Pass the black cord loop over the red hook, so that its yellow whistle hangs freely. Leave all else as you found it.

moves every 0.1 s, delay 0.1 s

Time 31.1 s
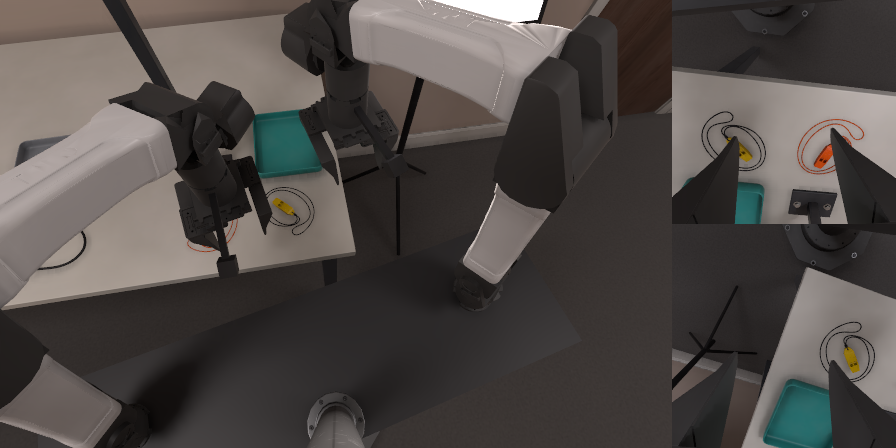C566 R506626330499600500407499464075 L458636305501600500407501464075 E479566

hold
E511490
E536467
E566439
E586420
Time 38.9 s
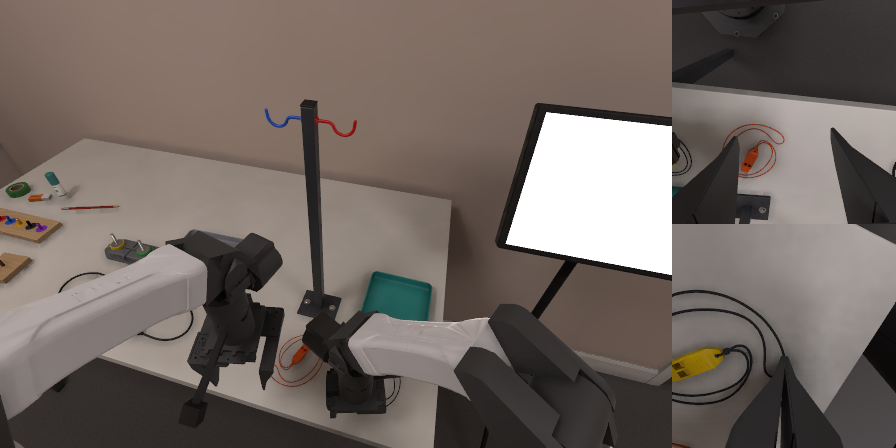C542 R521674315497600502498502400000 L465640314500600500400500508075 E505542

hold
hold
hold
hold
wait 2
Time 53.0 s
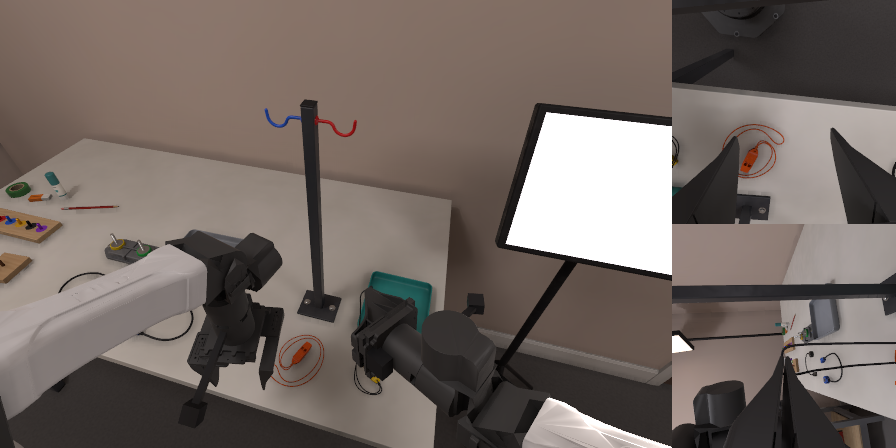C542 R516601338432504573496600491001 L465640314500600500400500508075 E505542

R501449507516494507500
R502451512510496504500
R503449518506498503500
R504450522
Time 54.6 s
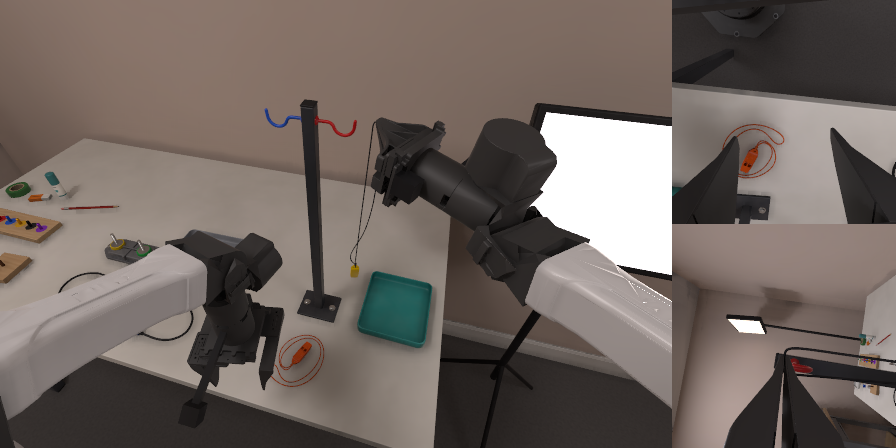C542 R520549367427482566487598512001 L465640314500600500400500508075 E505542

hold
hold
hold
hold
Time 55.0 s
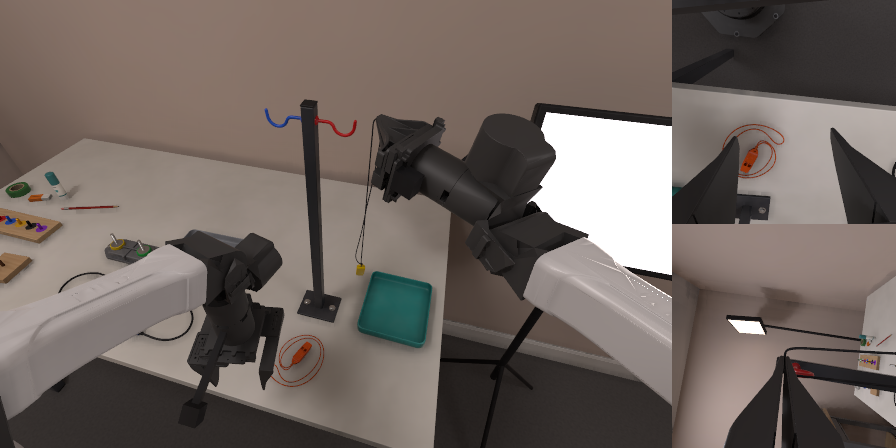C542 R520549368427482566487598512001 L465640314500600500400500508075 E505542

hold
hold
hold
hold
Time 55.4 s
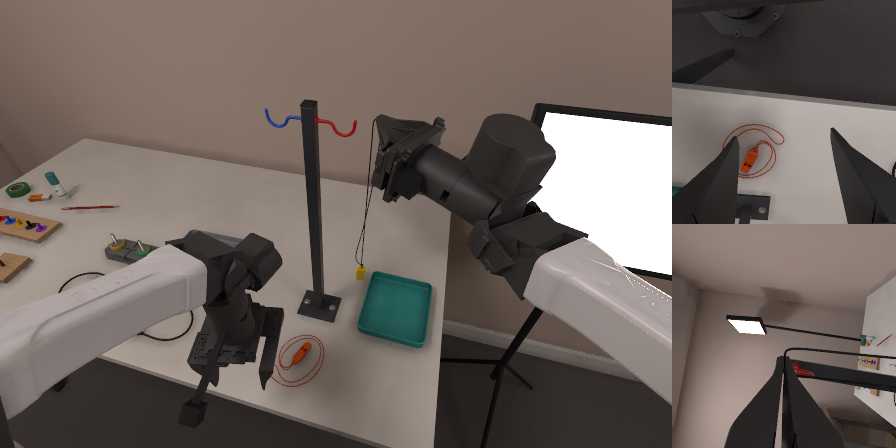C542 R520549368427482566487598512001 L465640314500600500400500508075 E505542

hold
hold
hold
hold
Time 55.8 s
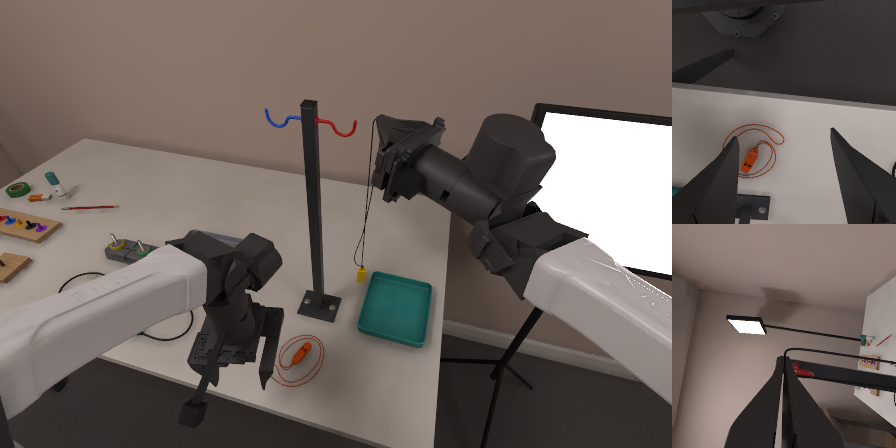C542 R520549368427482566487598512001 L465640314500600500400500508075 E505542

hold
hold
hold
hold
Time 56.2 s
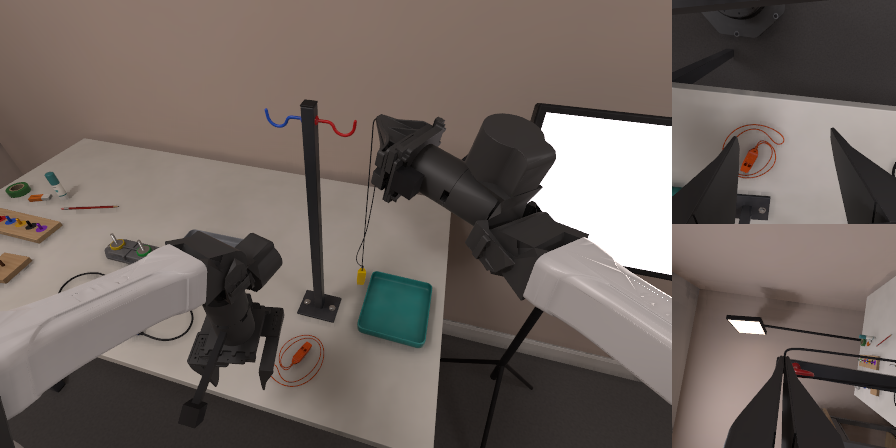C542 R520549368427482566487598512001 L465640314500600500400500508075 E505542

hold
hold
hold
hold
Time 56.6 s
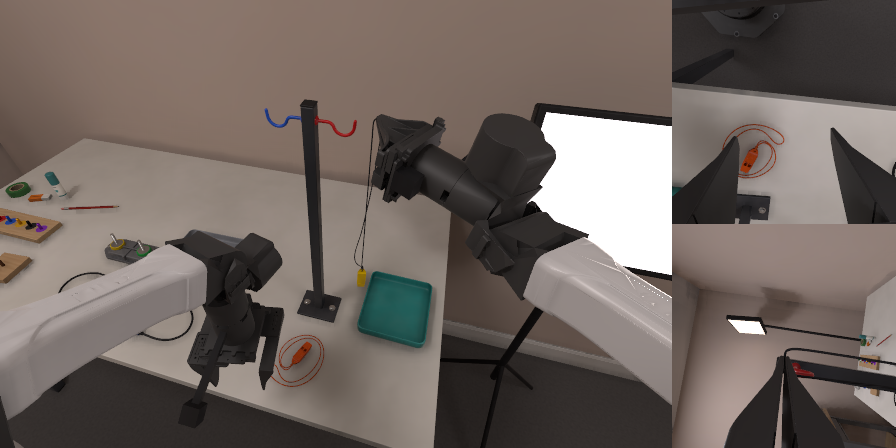C542 R520549368427482566487598512001 L465640314500600500400500508075 E505542

hold
hold
hold
hold
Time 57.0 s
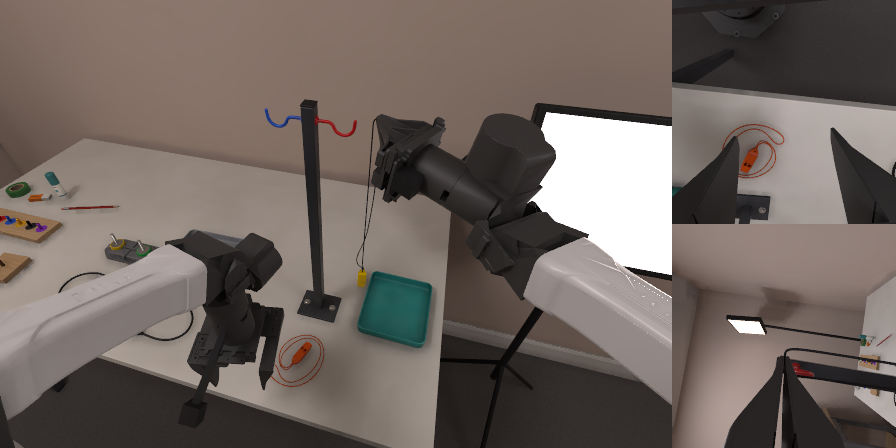C542 R520549368427482566487598512001 L465640314500600500400500508075 E505542

hold
hold
hold
hold
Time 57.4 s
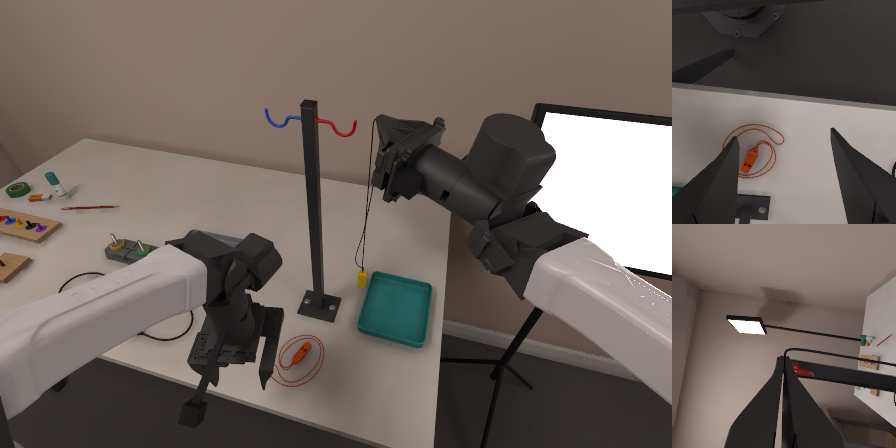C542 R520549368427482566487598512001 L465640314500600500400500508075 E505542

hold
hold
hold
hold
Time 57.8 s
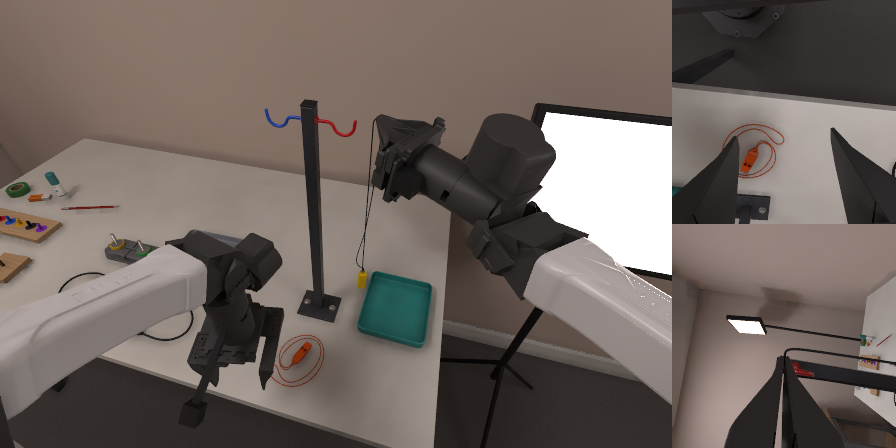C542 R520549368427482566487598512001 L465640314500600500400500508075 E505542

hold
hold
hold
hold
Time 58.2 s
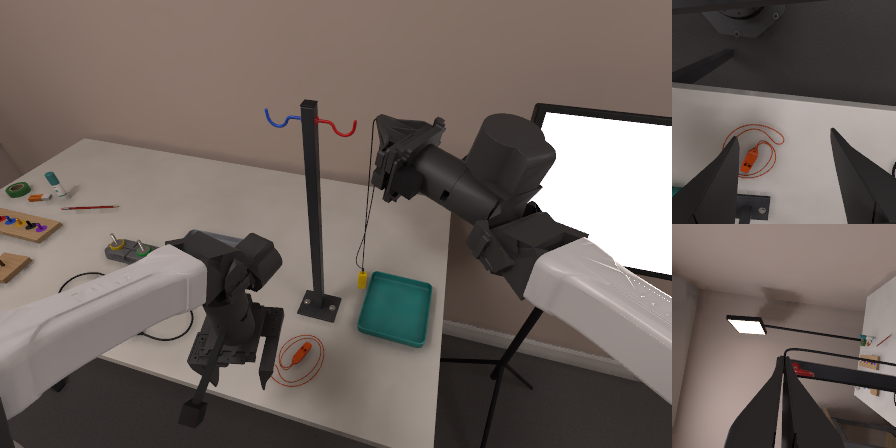C542 R520549368427482566487598512001 L465640314500600500400500508075 E505542

hold
R498499500
R496497499
R496494497
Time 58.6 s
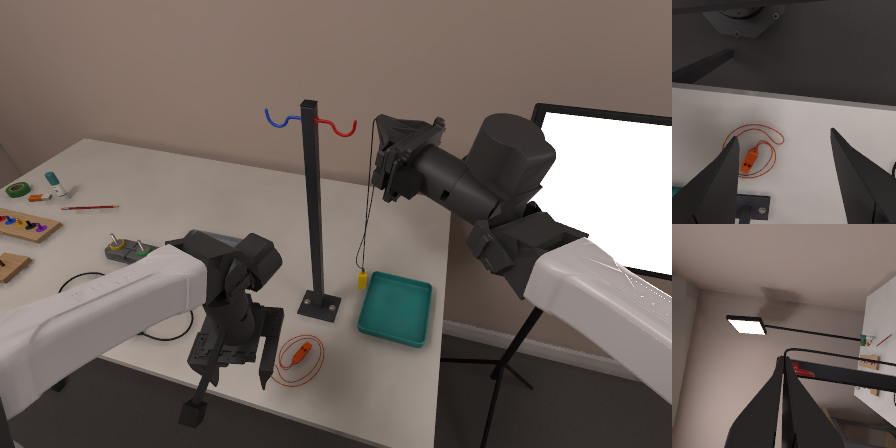C542 R520548367427482566487598512001 L465640314500600500400500508075 E505542

R493491495
R490492495
R488492496
R487494498
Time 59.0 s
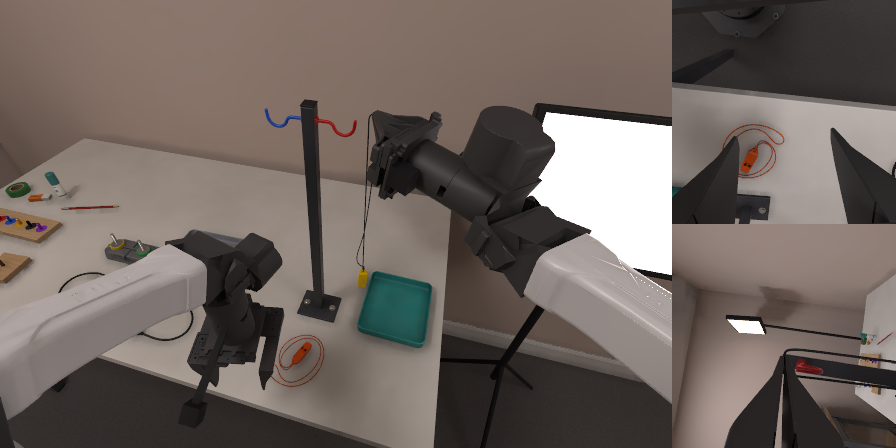C542 R517546366427483566487598511001 L465640314500600500400500508075 E505542

R486496501
R485499503
R484501504
R485504501
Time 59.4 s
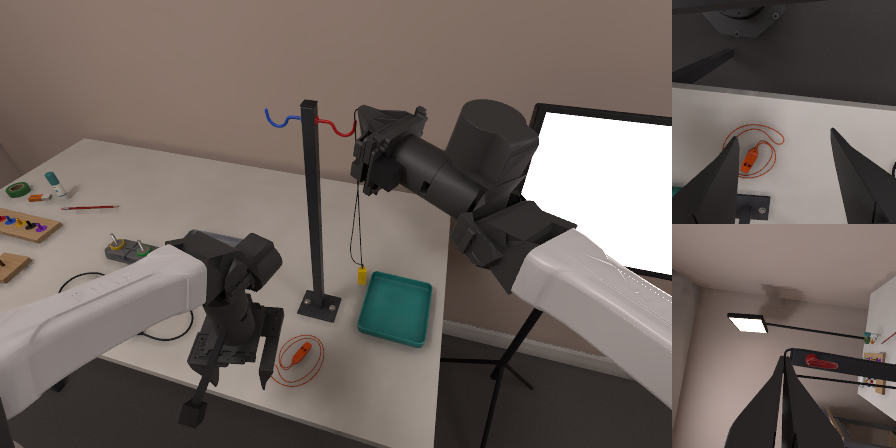C542 R511544366427482566486598512001 L465640314500600500400500508075 E505542

R487506497
R491508495
R495512495
R498515496
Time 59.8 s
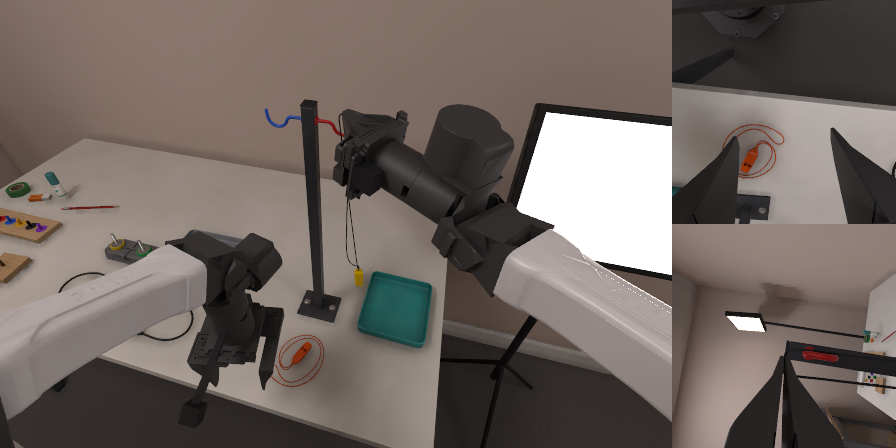C542 R507547365427482566487598512001 L465640314500600500400500508075 E505542

R499513496
R499507496
R500502496
hold
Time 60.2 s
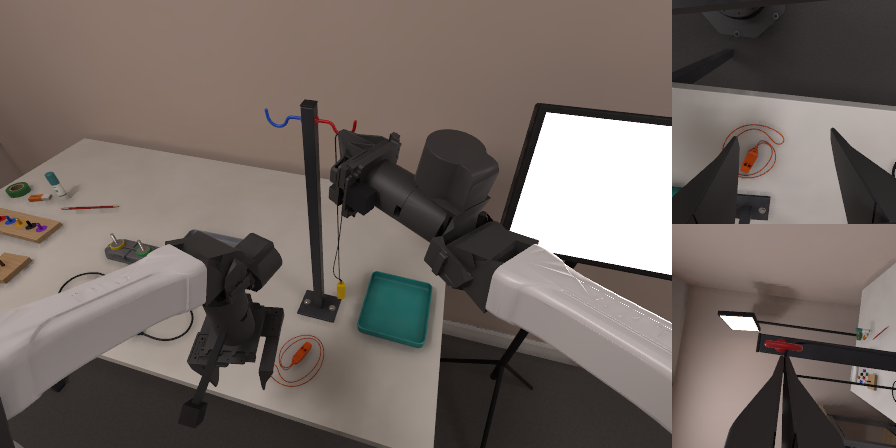C542 R506553365427484566487599510001 L465640314500600500400500508075 E505542

hold
hold
hold
hold
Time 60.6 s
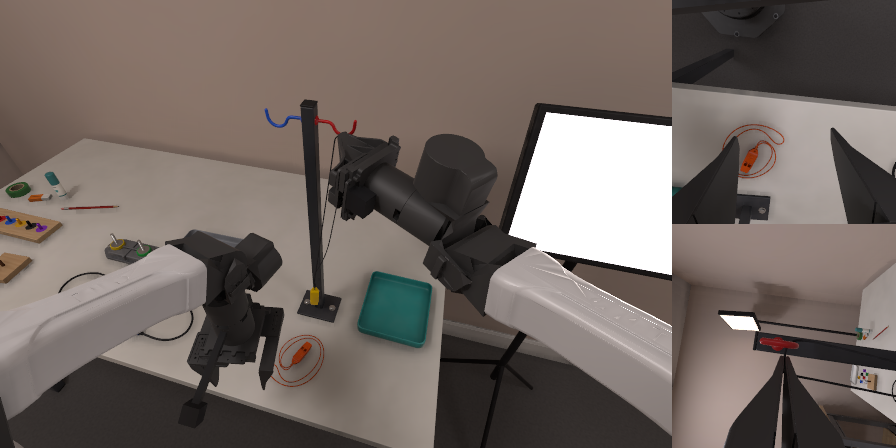C542 R506554364427484566487599510001 L465640314500600500400500508075 E505542

hold
hold
hold
hold
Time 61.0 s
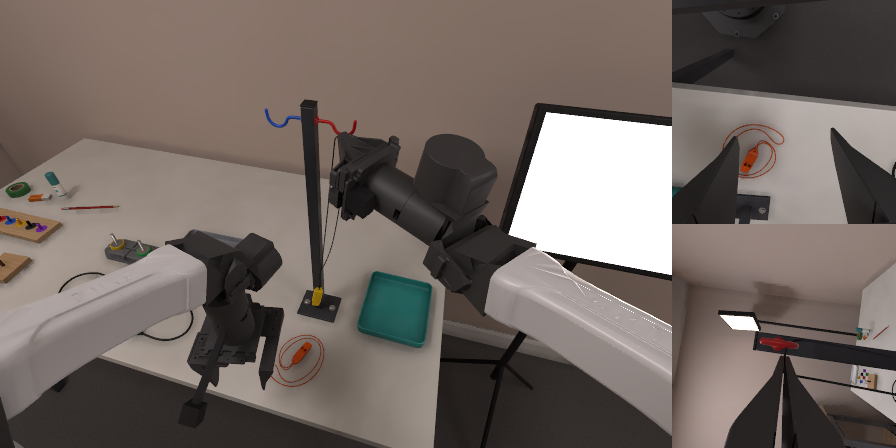C542 R506554364427484566487599510001 L465640314500600500400500508075 E505542

hold
hold
hold
hold
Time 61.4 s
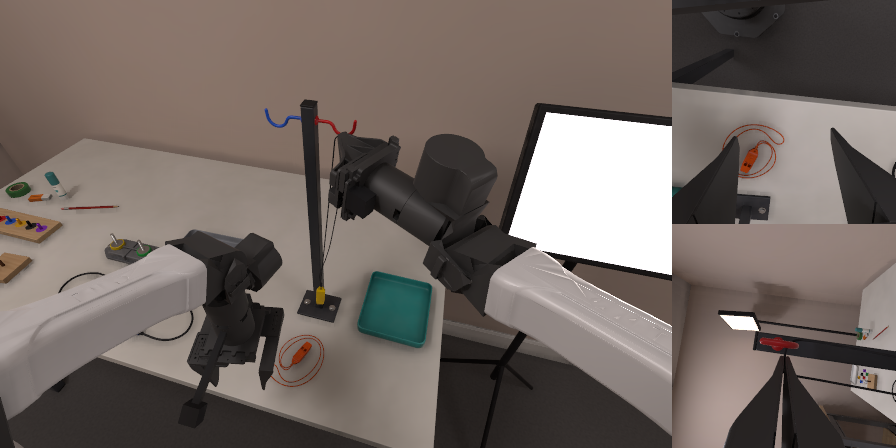C542 R506554364427484566487599510001 L465640314500600500400500508075 E505542

hold
hold
hold
hold
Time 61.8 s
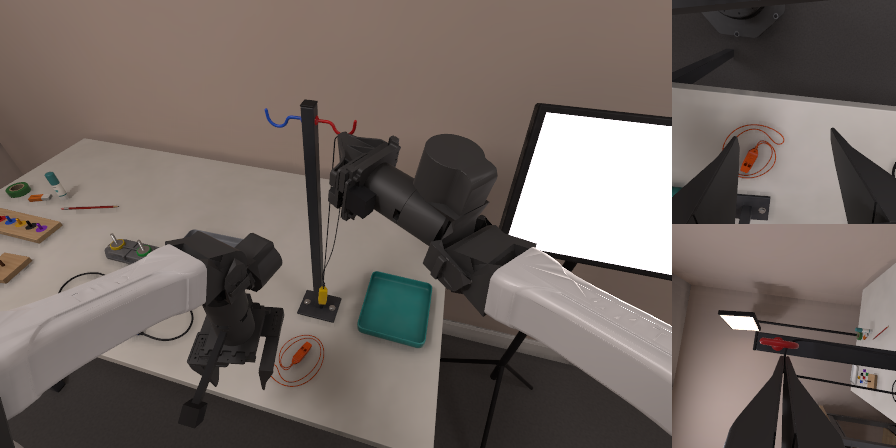C542 R506554364427484566487599510001 L465640314500600500400500508075 E505542

hold
hold
hold
hold
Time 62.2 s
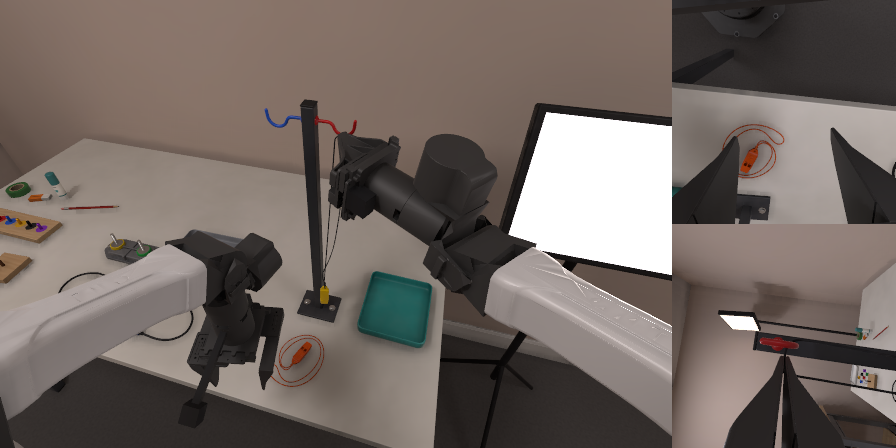C542 R506554364427484566487599510001 L465640314500600500400500508075 E505542

hold
hold
hold
hold
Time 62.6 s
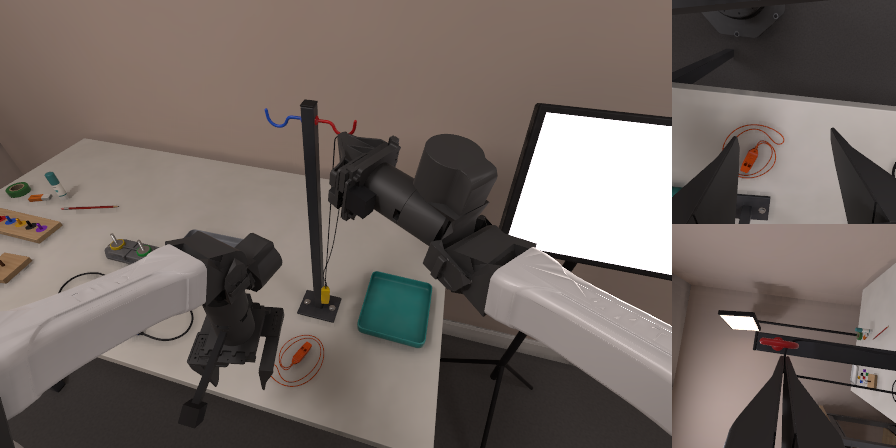C542 R506554364427484566487599510001 L465640314500600500400500508075 E505542

hold
hold
hold
hold
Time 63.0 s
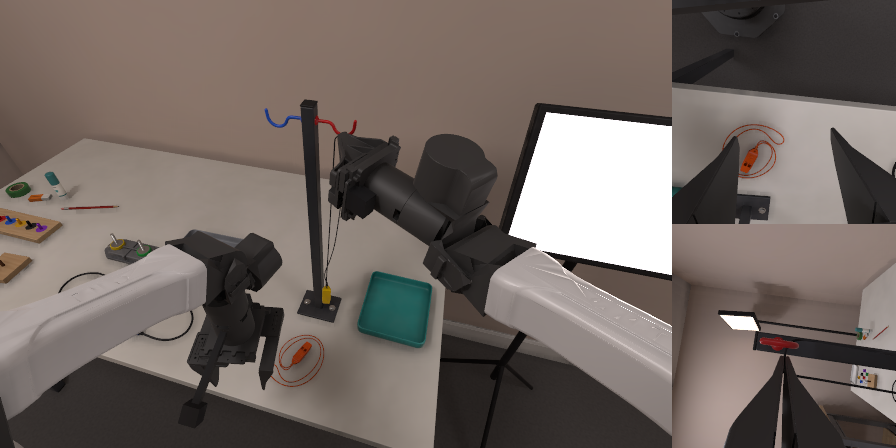C542 R506554364427484566487599510001 L465640314500600500400500508075 E505542

hold
hold
hold
hold
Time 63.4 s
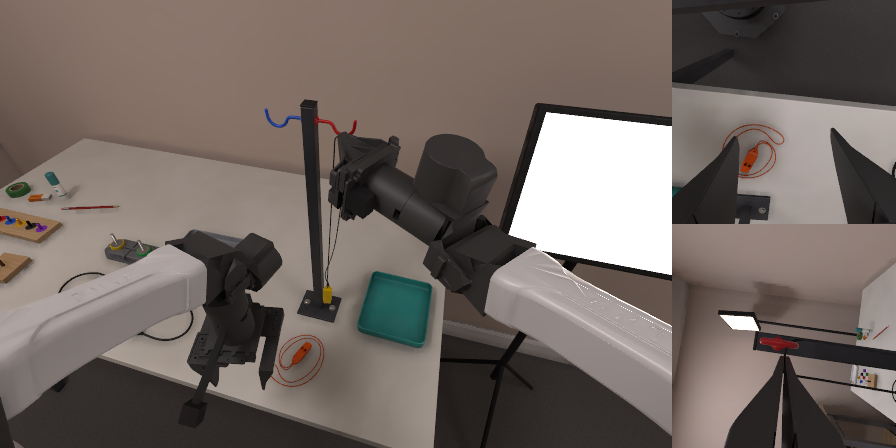C542 R506554364427484566487599510001 L465640314500600500400500508075 E505542

R502495497502500500524
hold
R500496497
hold
R500497497500500500508
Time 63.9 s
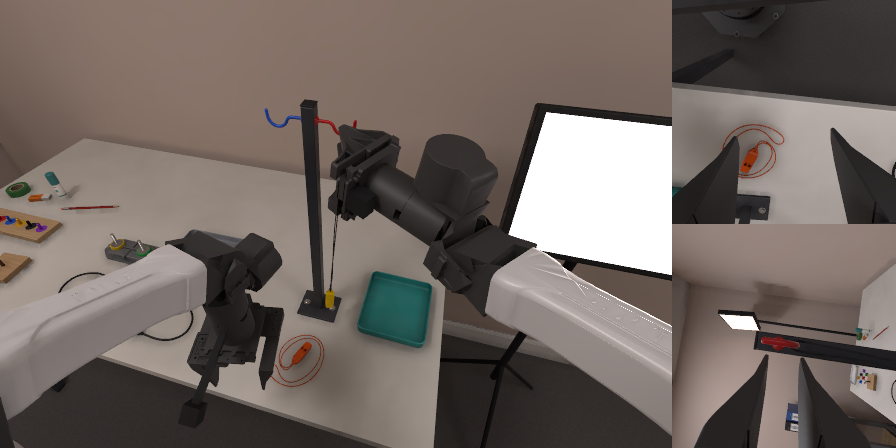C542 R506553365427484566488599511025 L465640314500600500400500508075 E505542

R502503495496500497500
R506510494492500493509
R510515490487500489500
R512517485484500487509
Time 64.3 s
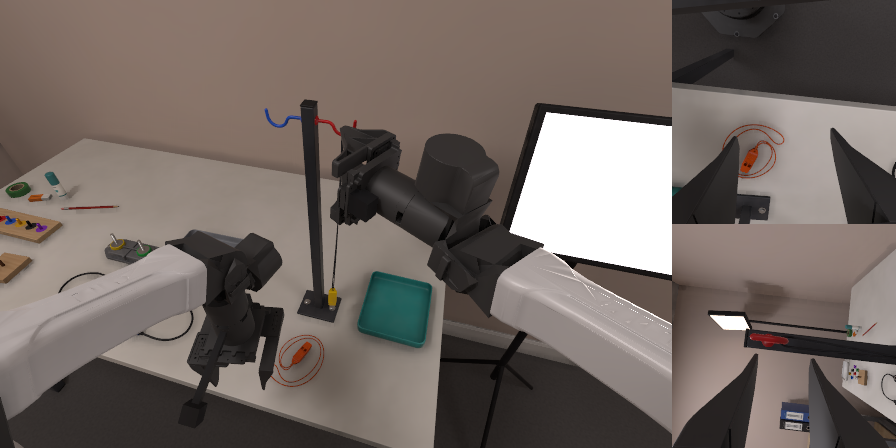C542 R507558363426494567494600502042 L465640314500600500400500508075 E505542

R516517482482500485500
R519515480481500485509
R521513479481500485500
R521510478482500486500
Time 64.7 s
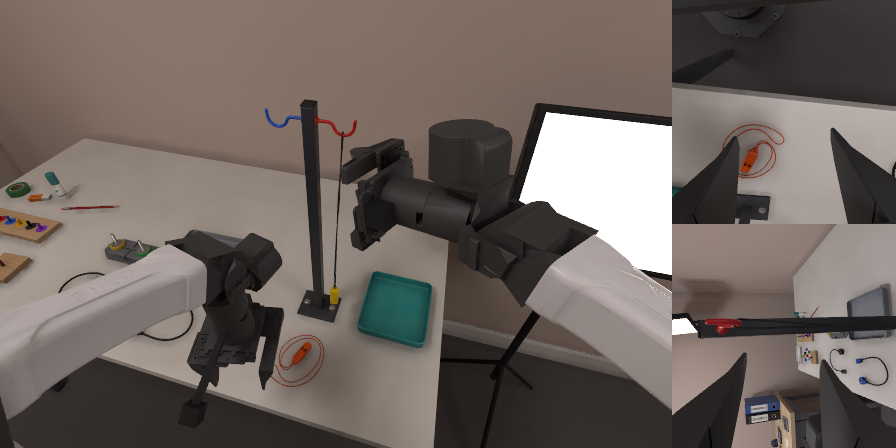C542 R513566357428527564515596476060 L465640314500600500400500508075 E505542

R517506481486500488500
R512505487490500491500
R506505493494500495500
hold
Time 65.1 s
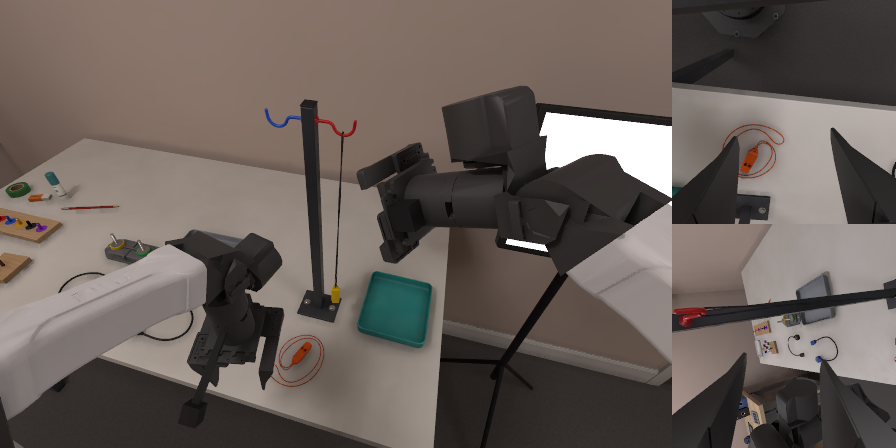C542 R519568350434548558528587460060 L465640314500600500400500508075 E505542

hold
hold
R501502502
hold
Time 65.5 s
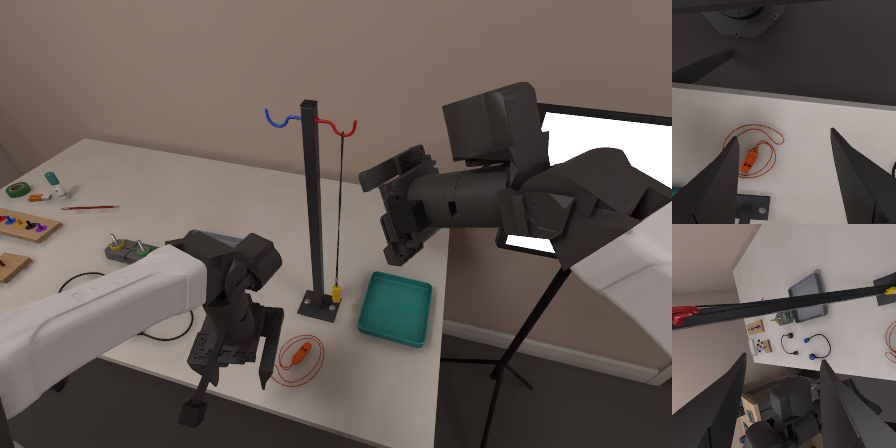C542 R519568349434549557529587459060 L465640314500600500400500508075 E505542

hold
hold
hold
hold
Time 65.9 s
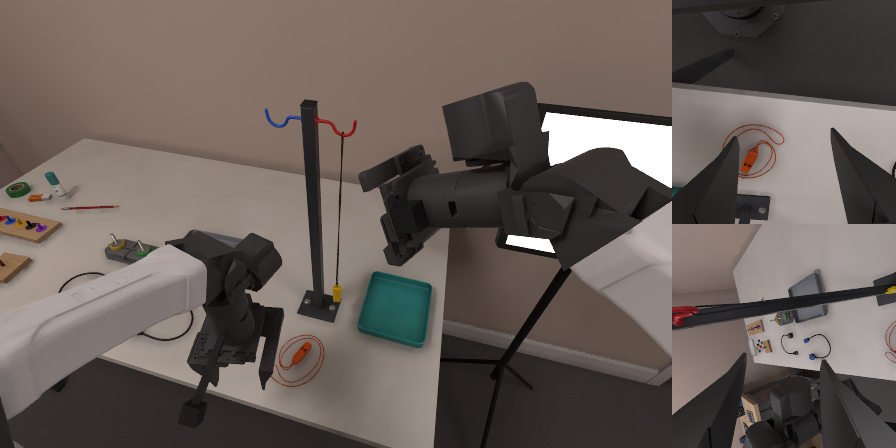C542 R519568349434549557529587459060 L465640314500600500400500508075 E505542

hold
hold
hold
hold
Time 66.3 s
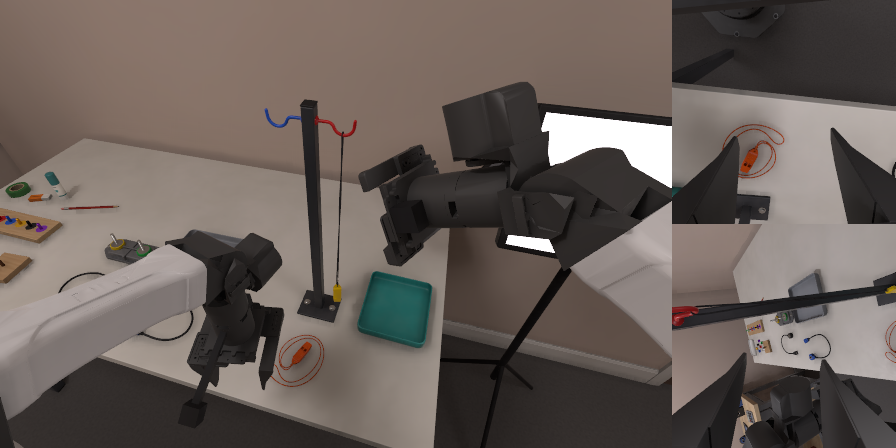C542 R519568349434549557529587459060 L465640314500600500400500508075 E505542

done
